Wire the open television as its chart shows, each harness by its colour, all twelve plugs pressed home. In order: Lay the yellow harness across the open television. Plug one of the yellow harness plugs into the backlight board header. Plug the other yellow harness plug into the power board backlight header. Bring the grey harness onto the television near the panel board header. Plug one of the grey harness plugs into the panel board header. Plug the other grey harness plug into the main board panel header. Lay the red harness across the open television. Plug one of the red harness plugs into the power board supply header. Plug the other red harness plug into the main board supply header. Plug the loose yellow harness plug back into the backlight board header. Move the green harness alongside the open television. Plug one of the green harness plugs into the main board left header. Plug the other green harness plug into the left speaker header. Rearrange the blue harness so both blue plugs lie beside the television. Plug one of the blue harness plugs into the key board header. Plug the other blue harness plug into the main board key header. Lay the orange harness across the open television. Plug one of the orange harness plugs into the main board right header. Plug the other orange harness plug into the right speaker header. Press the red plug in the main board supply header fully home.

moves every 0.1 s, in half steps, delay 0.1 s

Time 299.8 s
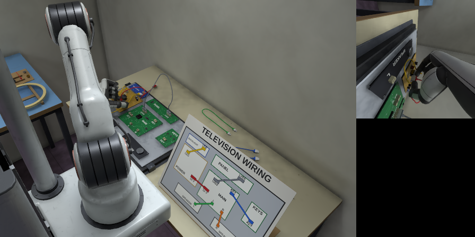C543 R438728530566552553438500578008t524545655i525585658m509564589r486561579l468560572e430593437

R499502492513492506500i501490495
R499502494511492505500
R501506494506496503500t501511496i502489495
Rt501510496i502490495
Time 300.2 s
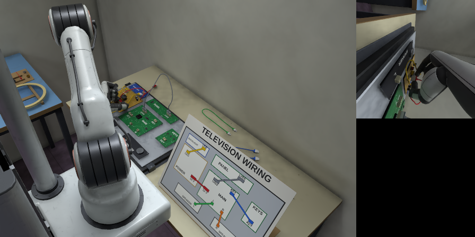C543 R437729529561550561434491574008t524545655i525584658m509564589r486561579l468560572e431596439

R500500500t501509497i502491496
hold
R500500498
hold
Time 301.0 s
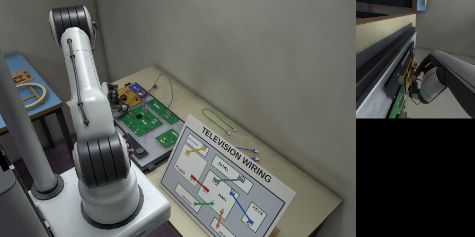C543 R437730529562549561434490574008t524545655i526584658m509564589r486561579l468560572e431597440

R500504498
R502504498
R502504498t502510496i502489495
Rt502512495i502488494
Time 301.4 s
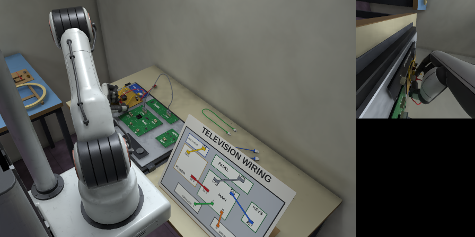C543 R437731529562549561434490575008t523545655i526584658m509564589r486561579l468560572e430598440

Rt502514495i502486493
Rt502515494i502485492
Rt503517493i503483491
Rt503521491i504479489m500500501l501499500
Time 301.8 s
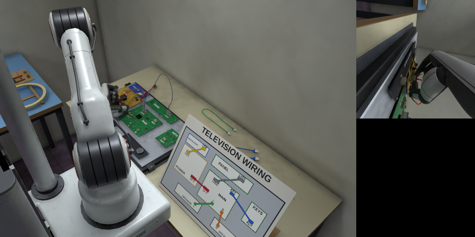C543 R437731529562549561434490575007t523545655i525584657m509564589r486561579l468560572e430598441

R502504498502500502500t505528487i506473484
R502506498504500502500t505529486i506472483
R502510496504500502500
R502512496504500504500
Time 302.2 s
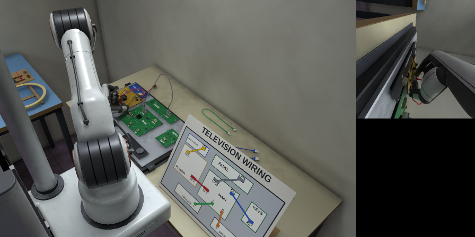C543 R437732529561549562434487574006t522546654i525584657m509564590r486561579l469559572e430599441

R504514496506500505500
R504514496506500505500
R502514496
R502514496502500500500
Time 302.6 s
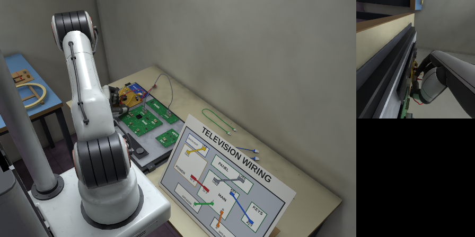C543 R437733529559549564435482574006t521546654i525584657m509564590r486561579l469559572e430602443

R502514496
R504514496500502500500
hold
hold
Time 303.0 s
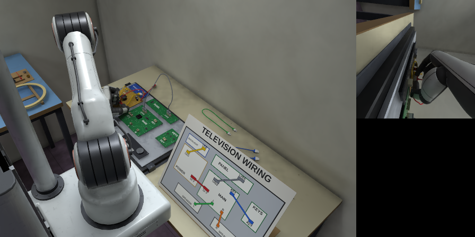C543 R437733529559549564435481574006t520547653i525584657m509564590r486561579l469559572e430602443

R502508496t507525489i505475485r500499501l500500501
R500506498t506513495i503488493m500498506r500499502l500500504
R500502498495500493500t504499500i499504498m500498512r500498507l501497509
R498500498491500489500t503494501i498509499m500501511r500497508l502497510
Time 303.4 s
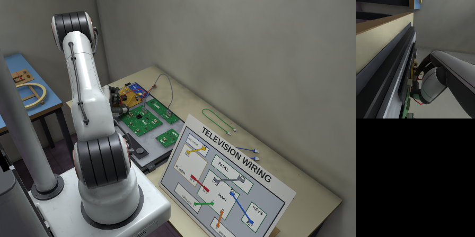C543 R437733529560549563435483574007t522546654i526585657m509562596r486560583l469558576e430601443

R498500498493500493500t503493501i498510500m500500509r500498506l501498507
R498496498t503494501i499508501m500500503l501499504
Rt501497500i499506501m500499502r500500503
Rt499500500m500499502
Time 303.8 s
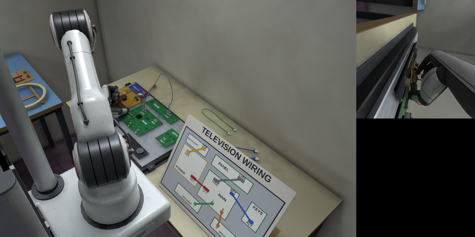C543 R437732528561549562435487575019t525539655i524595656m509562604r486558589l470555584e430600442

Rt499501500r500500503
Rr500500503
Rt500503500i500500499r500499502
Rt501507498i501495498m500500497r500500499l500501498
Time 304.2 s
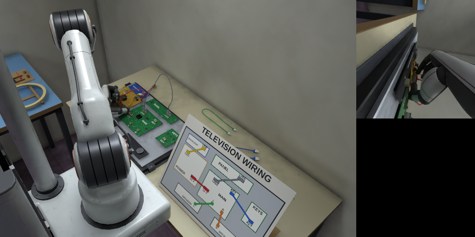C543 R437732528561549562435487575018t524540655i524596656m509561606r486558593l470555584e430600442

Rt501509497i501492497m500499495r500500496l501500496
Ri501492498r500500496l501501496
Rt501506498m500500495r500500496l501501496
Rm500500495r500500496l501501496
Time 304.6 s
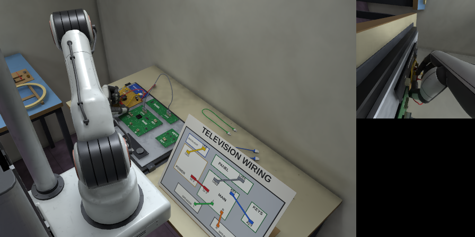C543 R437733528561549562435487575008t525546653i525589654m509560601r486557589l470556580e430600442

Rt500502500i500501501m500500495r500501496
Rt500498501i499504502m500500496r499501496l500501497
Rt500499501i500503502m500502498r499502498l500501499
Ri500502502m500501503r499500502l500500502
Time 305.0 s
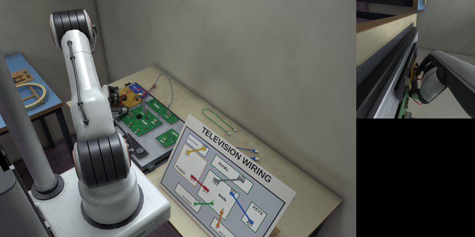C543 R437732528561549562435487575011t524544654i525591656m509561594r486558584l470558576e430600442

Ri500500501m500501506r500500505l500499504
Rm500500506r500499505l501498504
Rm500500504r500500504l501499503
hold
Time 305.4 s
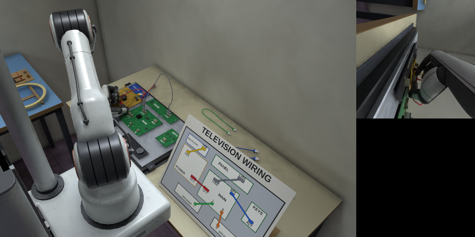C543 R437732528561549562435487575011t524544654i525591656m509562601r486558590l470556581e430600442

Rm500500502r500500502l500500502
hold
hold
hold
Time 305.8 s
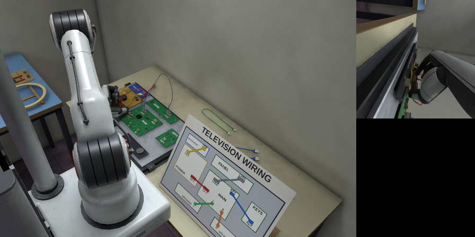C543 R437732528561549562435487575011t524544654i525591656m509562603r486558591l469556583e430600442

hold
hold
hold
hold
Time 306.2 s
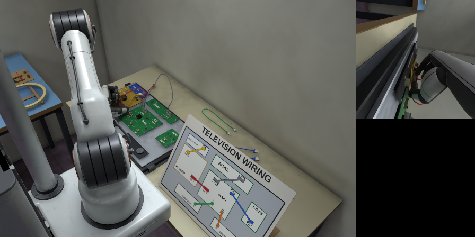C543 R437732528561549562435487575011t524544654i525591656m509562603r486558591l469556583e430600442

hold
hold
hold
hold
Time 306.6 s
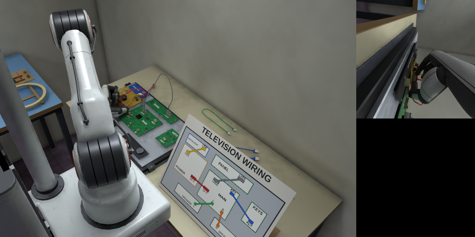C543 R437732528561549562435487575011t524544654i525591656m509562603r486558591l469556583e430600442

hold
hold
hold
hold
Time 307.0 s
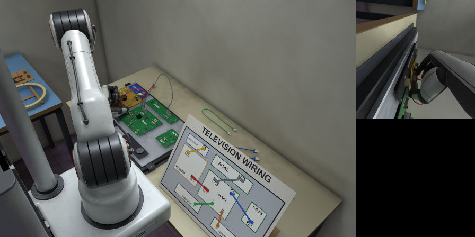C543 R437732528561549562435487575011t524544654i525591656m509562603r486558591l469556583e430600442

hold
hold
hold
hold
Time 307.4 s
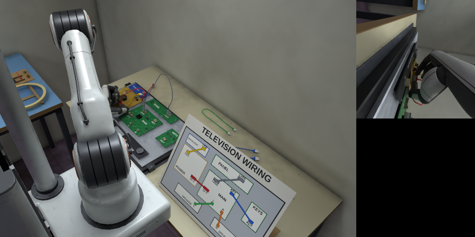C543 R437732528561549562435487575011t524544654i525591656m509562603r486558591l469556583e430600442

hold
hold
hold
hold
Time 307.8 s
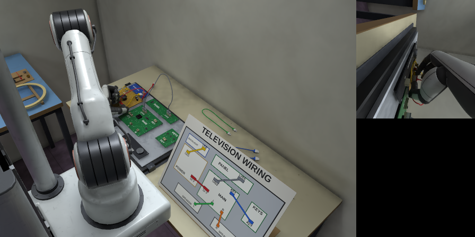C543 R437732528561549562435487575011t524544654i525591656m509562603r486558591l469556583e430600442

hold
hold
hold
hold
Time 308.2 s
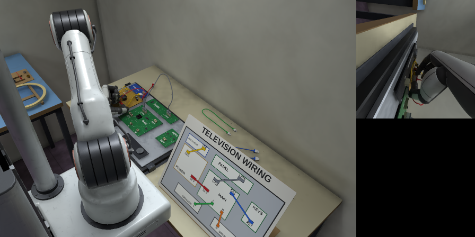C543 R437732528561549562435487575011t524544654i525591656m509562603r486558591l469556583e430600442

hold
hold
hold
hold
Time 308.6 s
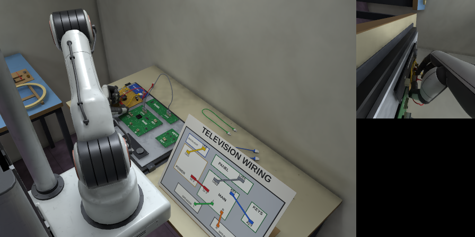C543 R437732528561549562435487575011t524544654i525591656m509562603r486558591l469556583e430600442

hold
hold
hold
R496496496
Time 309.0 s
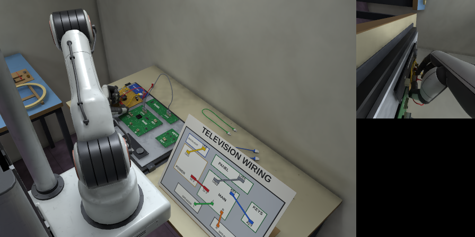C543 R437732528561549562435487575011t524544654i525591656m509562603r486558591l469556583e430600442

R489490491500502500500t499500500
R487472486500506502500t500498500i500502500m499500502r500500501l501500501
R492452485501510506500t500495500i500503500m499500503r500500502l501500502
R507432491502522518500t500495500i499503500
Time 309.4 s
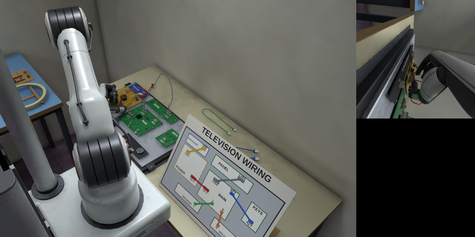C543 R434727526562550560438485577014t524542655i525593656m509562604r486558592l470556584e428595437

R524422501501534528500m500500501
R539420515504542535500
R547424528506548539500
R552436538505550541500
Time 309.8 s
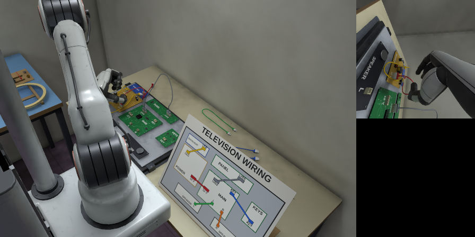C543 R442711528562566542469471590018t524539655i524595657m509562605r486558593l470556585e433582427

R553448544505550541500
R551462548505548541500
R552472554505548543500
R552484556505546541500
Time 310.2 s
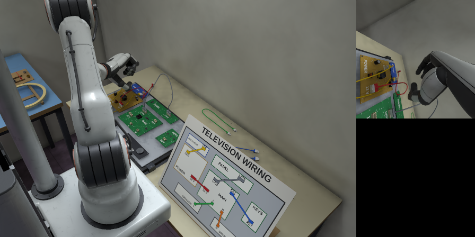C543 R452703538550584524514466593018t524539655i524595657m509562605r486558593l470556585e439579426

R551490560507548543500
R549498560507546543500
R547500560507546541500
R544504557507544541500
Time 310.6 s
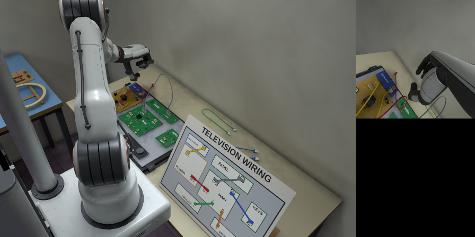C543 R462703551526596514556474579018t524539655i524595657m509562605r486558593l470556585e444585433

R541504559508542539500
R541504559506542539500
R536504553506538537500
R528504537505530527500
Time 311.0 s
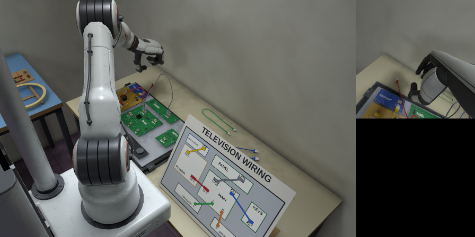C543 R470705564500599513583493556018t524539655i524595657m509562605r486558593l470556585e451594442

R517502526504520519500
R507498513503510510500
hold
hold
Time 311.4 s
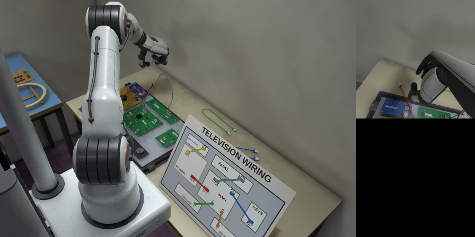C543 R472706568492599515588500548018t524539655i524595657m509562605r486558593l470556585e453598444

hold
E502501
E518510
E547527
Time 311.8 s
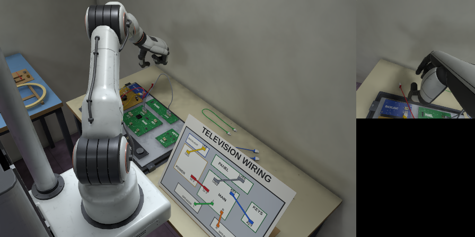C543 R472705568492599515588500548018t524539655i524595657m509562605r486558593l470556585e453598444

E581547
E607562
E619569
E615567
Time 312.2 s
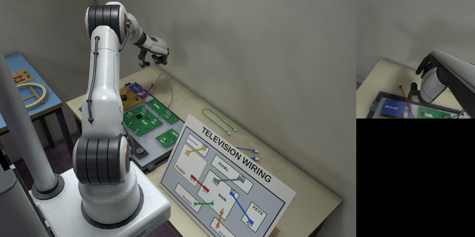C543 R472705568492599515588500548018t524539655i524595657m509562605r486558593l470556585e453598444

E593554
E559534
hold
hold
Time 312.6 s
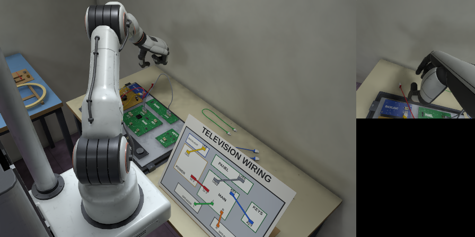C543 R472705568492599515588500548018t524539655i524595657m509562605r486558593l470556585e453598444

hold
hold
hold
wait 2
B498504500
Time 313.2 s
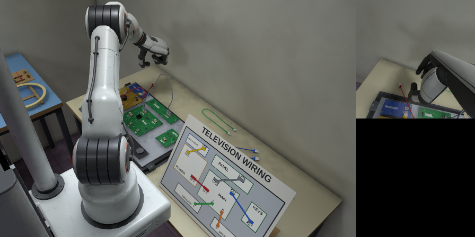C543 R472705568492599515588500548018t524539655i524595657m509562605r486558593l470556585e453598444

B494511500
B488519500
B483527500
B479534500
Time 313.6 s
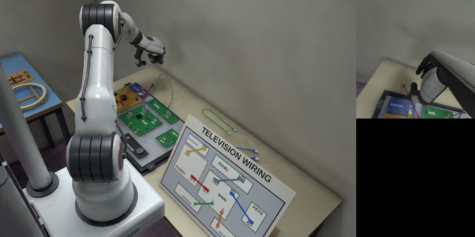C543 R463705571492599515588500548018t524539655i524595657m509562605r486558593l470556585e444598447

B476541500
B473546500
B470551500
B467554500
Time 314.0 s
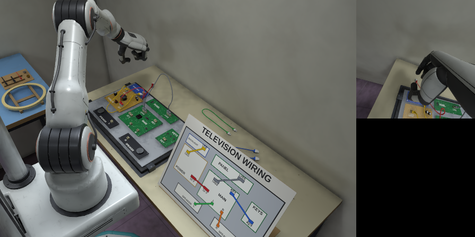C543 R441706579492599515588500548018t524539655i524595657m509562605r486558593l470556585e422598456

B466556500
B466557500
B466557500
B466557500
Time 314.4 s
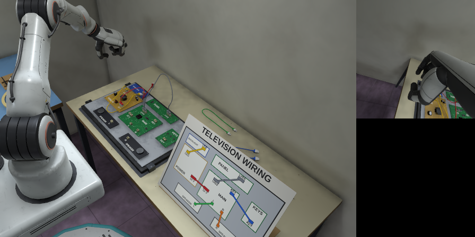C543 R414705590492599515588500548018t524539655i524595657m509562605r486558593l470556585e394598466

B467554500
B469552500
B472548500
B475541500
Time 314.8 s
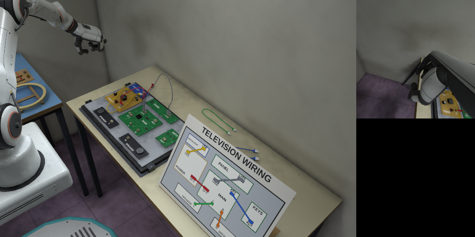C543 R391705598492599515588500548018t524539655i524595657m509562605r486558593l470556585e375598473

B479534500
B483528500
B488521500
B493512500
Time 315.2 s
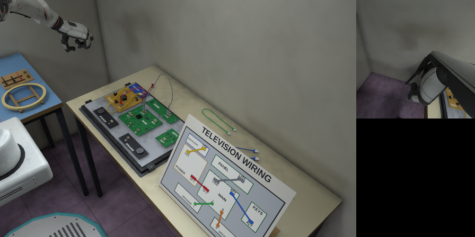C543 R374705604492599515588500548018t524539655i524595657m509562605r486558593l470556585e355597480

hold
hold
hold
hold
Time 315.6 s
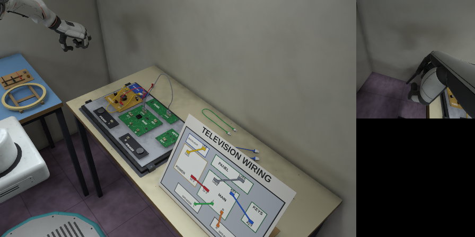C543 R374705604492599515588500548018t524539655i524595657m509562605r486558593l470556585e355597481

hold
hold
hold
R519504492500504500500t500505500i500496500
R542514485498510501500t500505499i500497499
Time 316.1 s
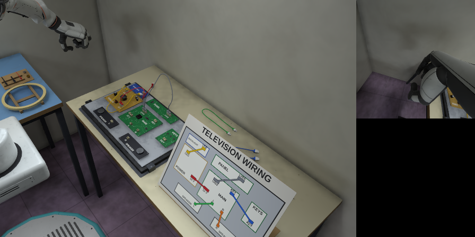C543 R374706604492599515588500548018t524539655i524595657m509562605r486558593l470556585e355598481

R572522477498516501500t501513496i502489496m500500497r500500497l500500497
R592522470498522501500t500499500i500499500m500501500r500499500l500499500
R604524465498524501500t501506498i502491497m500500498r500500499l500500498
R609528461500526500500t500495502i500502502m500500502r500500502l500500502
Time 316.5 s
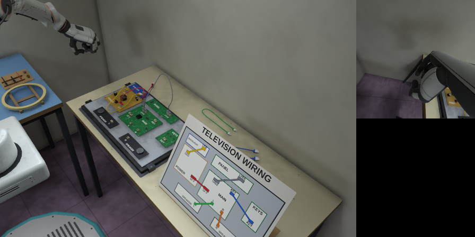C543 R391711599493599515594502535008t524546653i525589655m509562604r486557592l470555584e362599482

R606528461500526500500t500503499i500495499m500500501r500501500l501500500
R609526462499526498500t500496502i499504502m500500502r500500502l501500501
R611524462499526498500t500498501
R609526462502526499500
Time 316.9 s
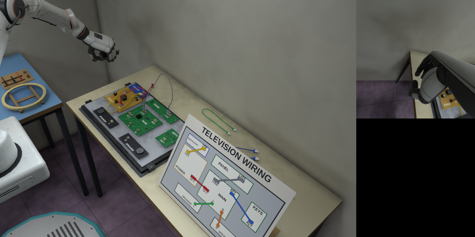C543 R412717593495599515598502518006t525546653i525586655m509561605r486557593l470555584e369602482

R607526463503526497500
R607524463502526496500
R609526462502526496500
R606526461503524497500
